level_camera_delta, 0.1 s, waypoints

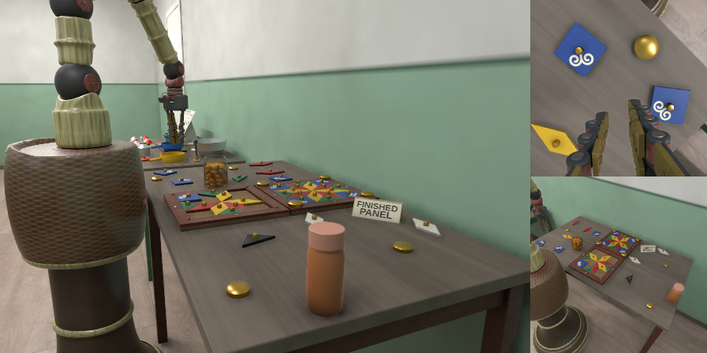R -363 207 1562, 0 100 0, -92 0 39, 22. Base. Camera 371, 0 23 97, 100 0 0

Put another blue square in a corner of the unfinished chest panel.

R500500500500500500500 B498504500
